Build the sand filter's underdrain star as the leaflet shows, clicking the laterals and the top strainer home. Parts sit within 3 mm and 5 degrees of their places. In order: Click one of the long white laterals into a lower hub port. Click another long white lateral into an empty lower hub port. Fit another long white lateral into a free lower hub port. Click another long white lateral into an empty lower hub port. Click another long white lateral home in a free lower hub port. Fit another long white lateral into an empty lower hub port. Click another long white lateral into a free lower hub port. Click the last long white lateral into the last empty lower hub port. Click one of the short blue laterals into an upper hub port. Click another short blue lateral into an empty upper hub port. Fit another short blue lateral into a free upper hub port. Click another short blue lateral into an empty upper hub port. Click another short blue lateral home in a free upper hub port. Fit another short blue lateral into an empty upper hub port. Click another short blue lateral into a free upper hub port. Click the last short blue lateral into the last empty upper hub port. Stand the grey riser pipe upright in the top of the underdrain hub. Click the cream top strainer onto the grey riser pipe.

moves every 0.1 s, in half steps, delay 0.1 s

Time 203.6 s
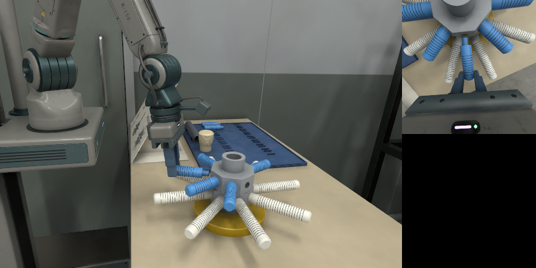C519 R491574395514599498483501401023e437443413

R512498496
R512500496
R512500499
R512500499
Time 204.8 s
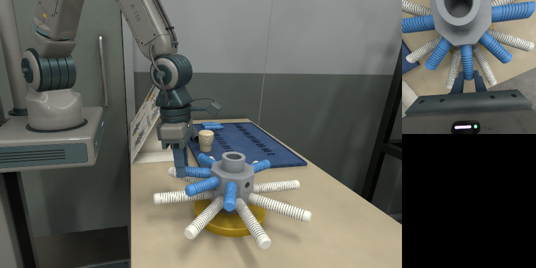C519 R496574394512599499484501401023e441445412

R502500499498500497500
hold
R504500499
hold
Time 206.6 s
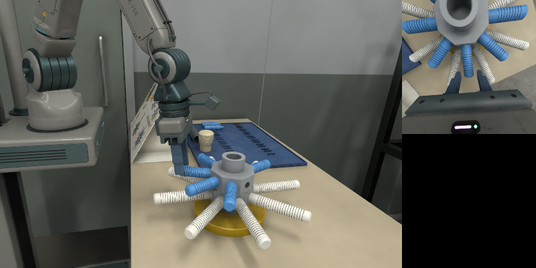C519 R495570394514599498483500401038e438443415

R514466557502494503500
R519468587501492504500
R523470609499490506500
R524474621499488506500
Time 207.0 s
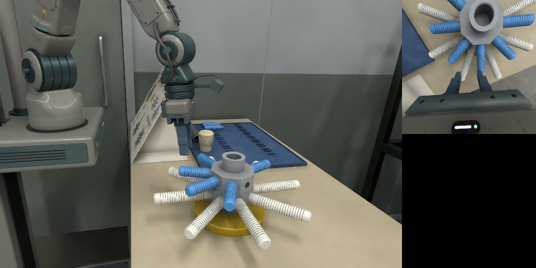C519 R498563406512599499487500401038e435439422

R525478623502488506500
R525482623502490506500
R524486624502490506500
R520490626501490504500
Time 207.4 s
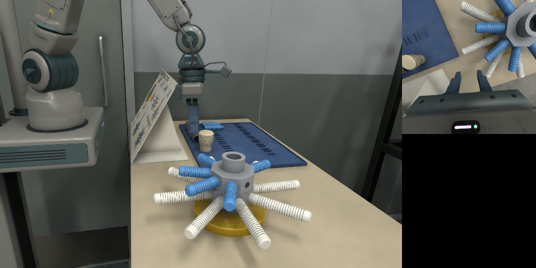C519 R502558432508600500495500400038e436437433

R520494626501490504500
R518498626501490504500
R516504627501490504500e538516534
R513508627499492506500e542522537
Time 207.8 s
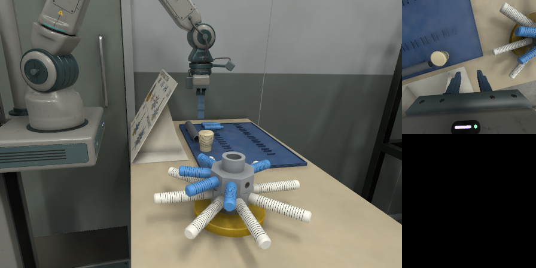C519 R506556459504600500502500400038e441439442

R515512625501494504500
R513516627501492504500
R509520627500492503500
R508522626500492503500
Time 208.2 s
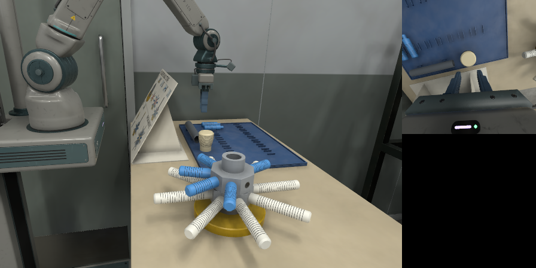C519 R508558487500600500508500400038e450444452

R507526624500494503500
R508530623501494504500
R508534623502492503500
R507534621501492502500
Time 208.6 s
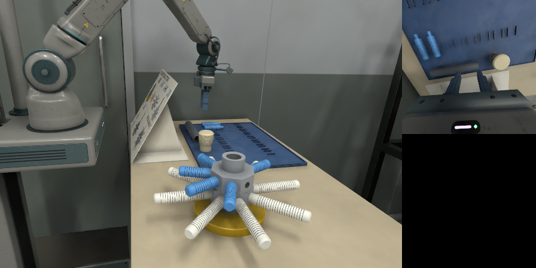C519 R509564514497600499513499401038e459453466

R506538620500492503500
R506540617500494503500
R506542600500494503500
R503538579501494502500
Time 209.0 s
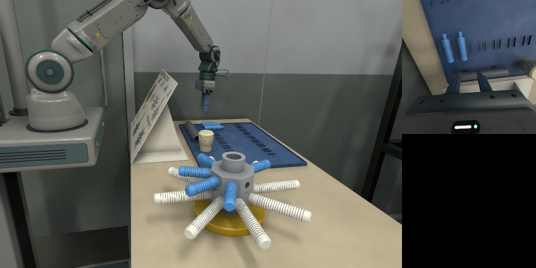C519 R510572540495600499518500402038e465467483

R502536553
R502534530500498500500
R501530512e513526508
R500524503e512516499
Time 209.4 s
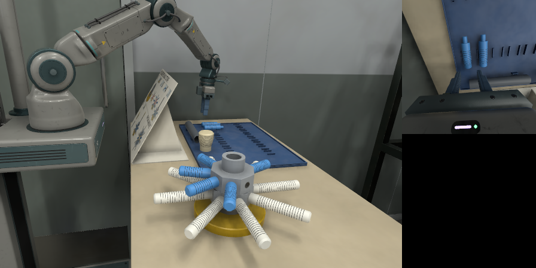C519 R510580552494600498521499402038e468478492

R500514497e506508498
R500506500e500502500
hold
hold
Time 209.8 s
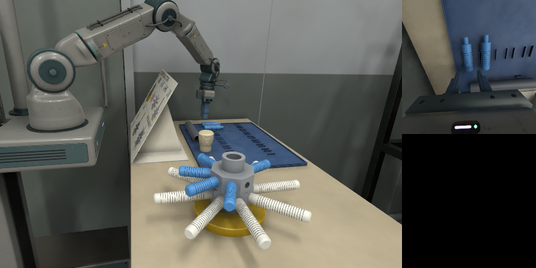C519 R510583553494600498522499402038e470481492

hold
hold
R499516498501500502500
R496534498
R496544498
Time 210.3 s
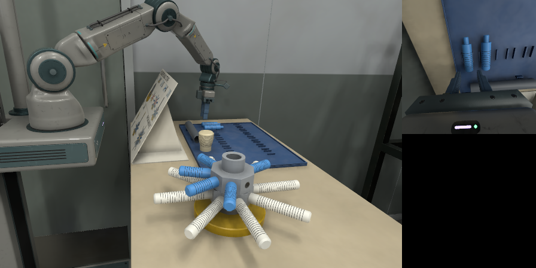C519 R510585553494600498522500402038e470481492

R497540500
R500530500
R500520500
R500510500
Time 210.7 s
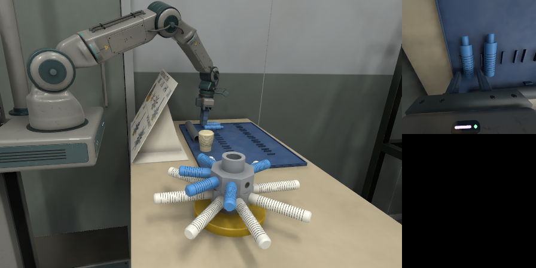C519 R510593553493600499522500402038e471486494

hold
hold
R500498500500498500462
hold
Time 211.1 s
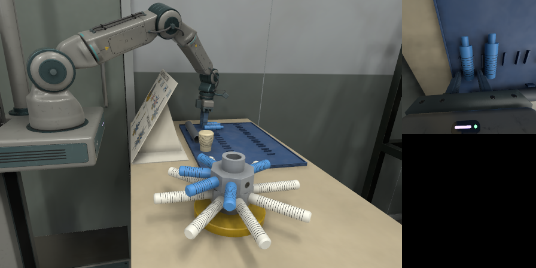C519 R510594553493600499522500402038e472487494

hold
hold
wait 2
R499482498
R500466497500504500500
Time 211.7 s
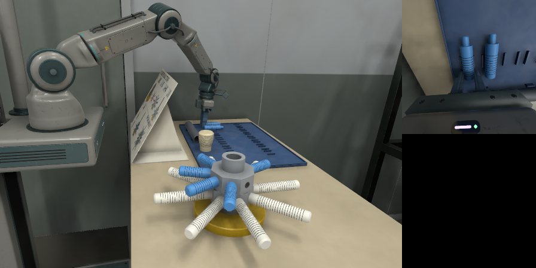C519 R509594553493600498522500403023e472487494

R502458496500512500500
R505460489500522500500
R513456473500536500500
R520450456500546500500
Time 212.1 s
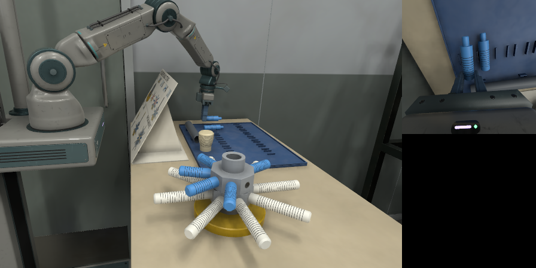C519 R510585551493600500511500401023e470481492

R527450438500552500500
R532454425498552501500
R535460415498552501500
R537462408500552500500
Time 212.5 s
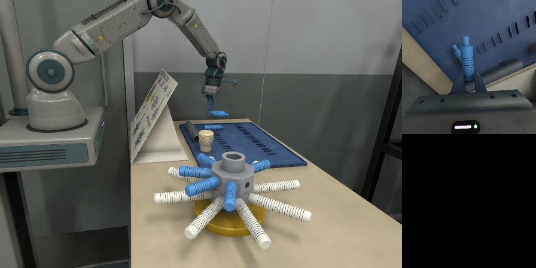C519 R517575537493600502473500404023e468472484

R539466404500552500500
R541470400500552500500
R542474398498552501500
R542476398498552501500e501482450
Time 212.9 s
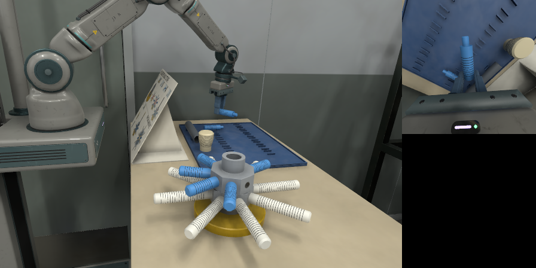C519 R525568517494600505438500421023e467464474

R542478398500554500500
R540480396500554500500
R540480396499552498500
R540482396497552500500
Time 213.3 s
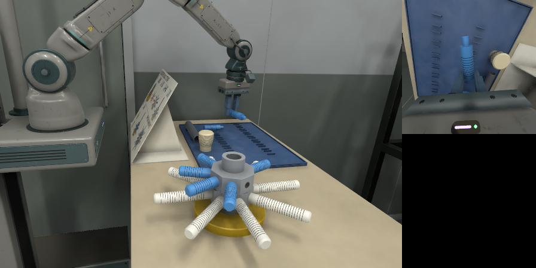C519 R535564495496600507413500451023e467460464

R541486393498552501500
R541488393500552500500
R541488393500552500500
R541488393499552498500
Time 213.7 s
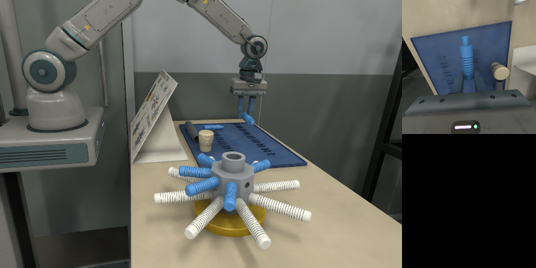C519 R544560472499600507401500488023e468460457

R541492390499552498500
R540494389500552500500
R539496390500552500500
R535498392498552501500e523528456
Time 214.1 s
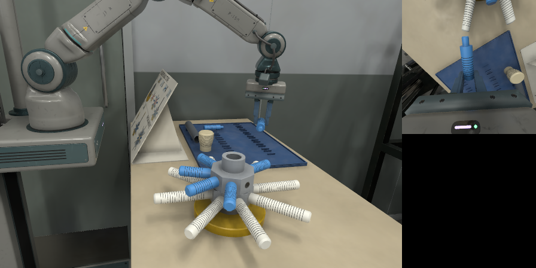C519 R553559449502600507404500527023e472463449

R532502395498552501500
R531506393499552498500
R525512395499552498500
R522518397499552498500
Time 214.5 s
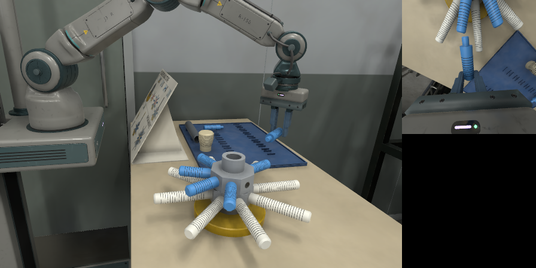C519 R561559426504600506421500562023e477470440

R518524400500552500500
R514526403500552500500
R509530407498552501500
R503532413497552500500
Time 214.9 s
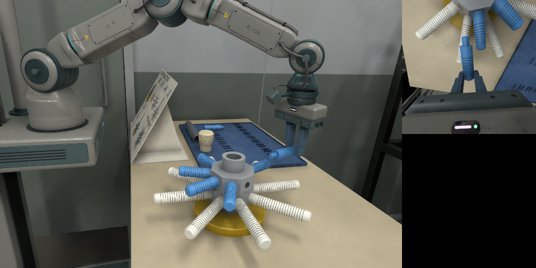C519 R565564405506600504451499587023e482479432

R499534421499552498500
R496530431499552498500
R490526445500550500500
R486522461500544500500
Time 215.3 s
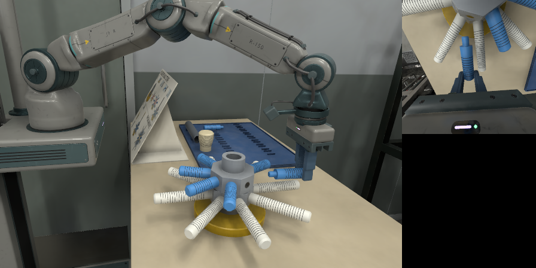C519 R565571390507600501483500599023e484488425

R485516476498536501500
R486510488498528501500
R489504498500516500500
R488502501500508500500
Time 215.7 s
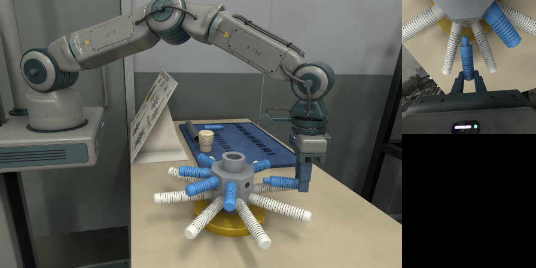C519 R562574384507600499511500599023e485489424

R491500501
R496500501
R498500501
hold
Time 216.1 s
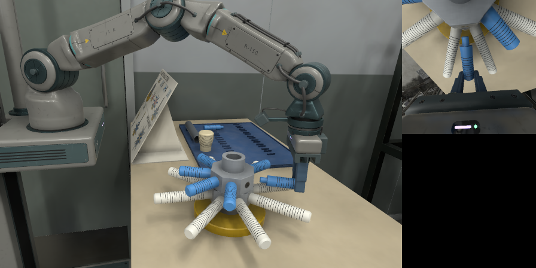C519 R560575384507600499515500599023e484488425

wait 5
R499500498
hold
hold
hold
R497498502
R494496502
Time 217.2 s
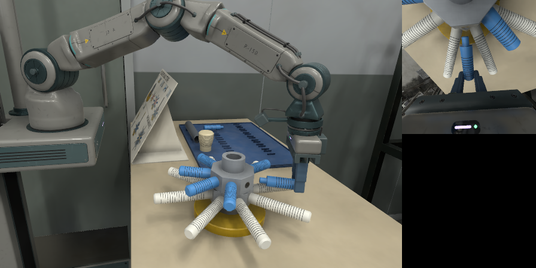C519 R560575384507600499515500599023e484487425

R491494504500500497500
R490496503
R488498501
R488500501
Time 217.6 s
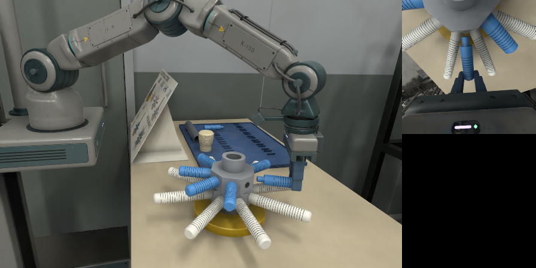C519 R559574385508600499515499599023e483484425

R488500504
R488498504
R488500501
R488500501
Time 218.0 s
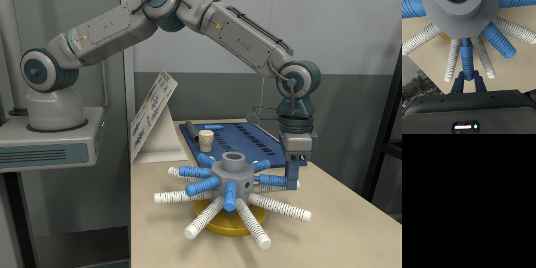C519 R556574385508600499515499599023e482482426

R488500501
R487500502
R487500502
R488500501
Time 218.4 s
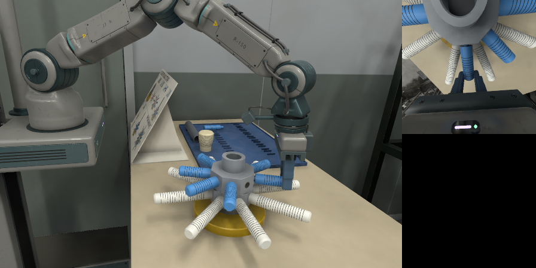C519 R554574385508600499515499599023e481480427

R484500502
R480500503
R475502503501500504500
R497498500501500502500
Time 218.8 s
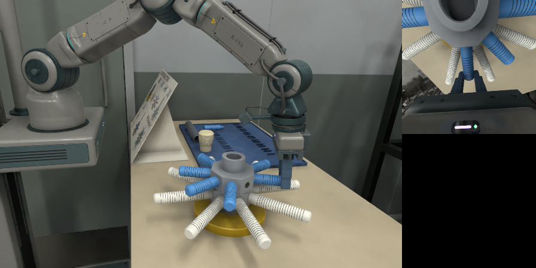C519 R553574386510600499514500599023e480477428

R497498500500500503500
hold
R496498498
hold
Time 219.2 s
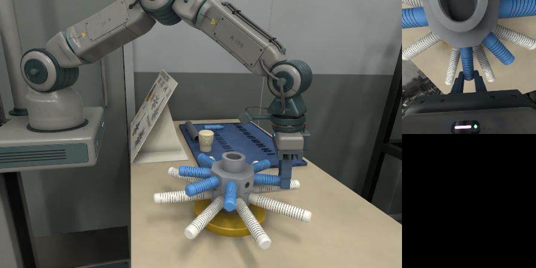C519 R553574386510600499515499599023e480478427

hold
R499500496501500504500
R504500495
hold
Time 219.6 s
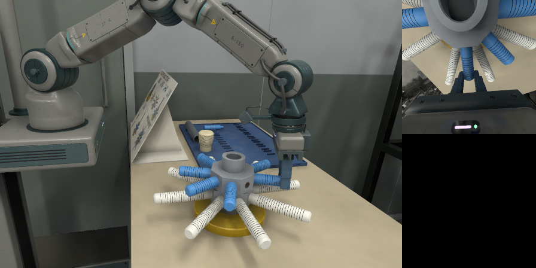C519 R553574386508600500515499599023e480479427

hold
R502500499500500500500
hold
hold
hold
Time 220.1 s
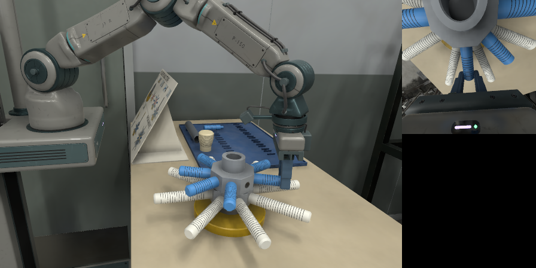C519 R553574386508600500515499599023e481479427

R500500500
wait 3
R500500500500500500515
hold
R500500500
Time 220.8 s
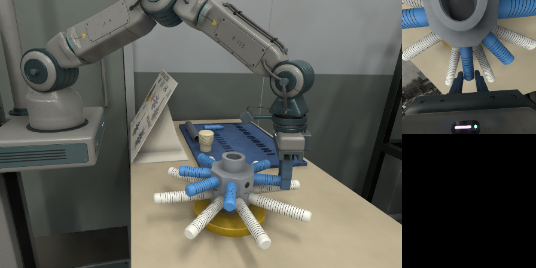C519 R553574386508600500515499599038e481479427

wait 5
R501500502
hold
hold
R500496500
R502480499
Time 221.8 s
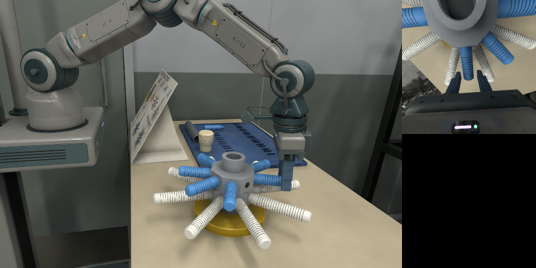C519 R553574386508600500515499599038e481479427

R505462496
R503464498498494501500
R500476503498484501500
R497480517500472500500
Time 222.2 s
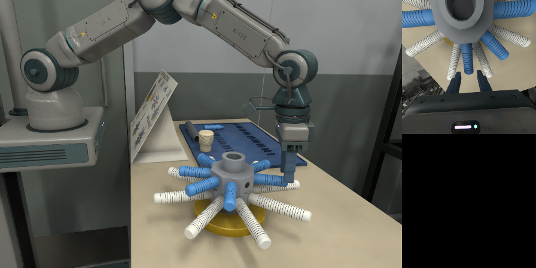C519 R554568385507600499513500599038e480478427

R494478529501460502500
R489480545501452502500
R485482558501450502500
R484484569500448503500
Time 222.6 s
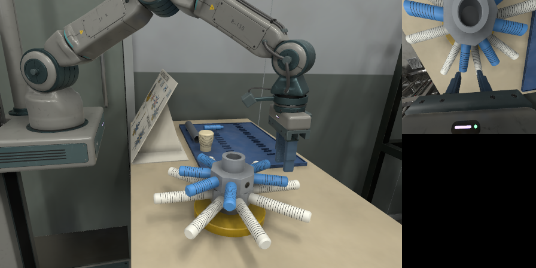C519 R552564391507600501486500599038e477473429

R481486576498448501500
R481490583500448503500
R478490585500448503500
R479494590501448502500
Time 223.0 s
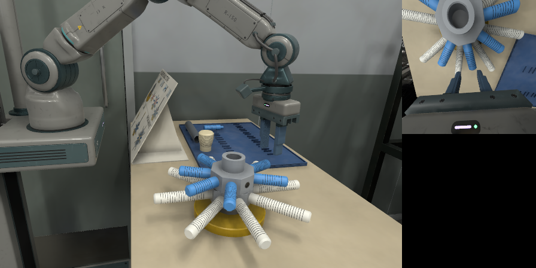C519 R548561407504600503450500586038e473465435

R477496591501448502500
R477498591498448501500
R478500593498448501500
R477504594500448503500
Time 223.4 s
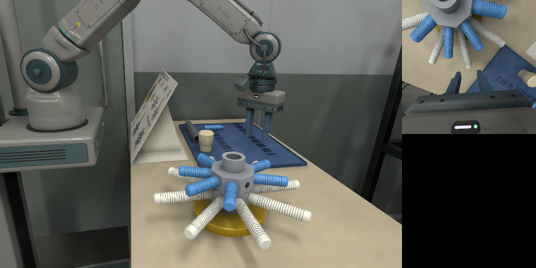C519 R543561426502600503420500560038e468459442

R477506594500448503500
R475506595498448501500e485486523
R475508595500450500500
R475510595500450500500
